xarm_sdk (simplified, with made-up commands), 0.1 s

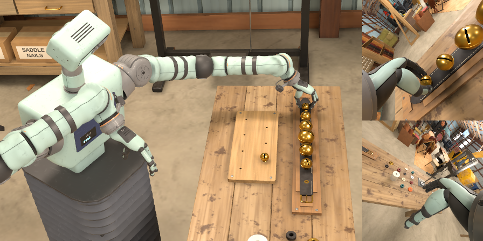R 437 -142 1178, 0 0 -100, 100 0 0, 81, tips 13 -10 103, 18 89 104, 3 90 105. L 492 682 841, 0 0 -100, -88 -47 0, 25, tips 12 -20 104, 18 -58 105, 3 -57 105. Base. Camera 1243 -840 2123, -53 58 -61, 79 61 -11
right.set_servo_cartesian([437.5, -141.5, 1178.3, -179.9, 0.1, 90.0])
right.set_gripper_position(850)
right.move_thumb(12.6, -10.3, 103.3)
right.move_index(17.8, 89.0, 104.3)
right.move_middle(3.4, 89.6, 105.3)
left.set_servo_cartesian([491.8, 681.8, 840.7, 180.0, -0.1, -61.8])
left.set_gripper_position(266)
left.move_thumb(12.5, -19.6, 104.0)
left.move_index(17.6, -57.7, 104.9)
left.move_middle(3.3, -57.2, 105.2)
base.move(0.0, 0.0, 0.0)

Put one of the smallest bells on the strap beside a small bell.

left.set_servo_cartesian([491.8, 681.9, 840.4, 180.0, -0.1, -61.8])
left.set_gripper_position(304)
left.move_thumb(12.5, -17.1, 104.1)
left.move_index(17.7, -60.2, 105.1)
left.move_middle(3.1, -59.5, 105.4)
base.move(-0.1, 0.0, 0.0)
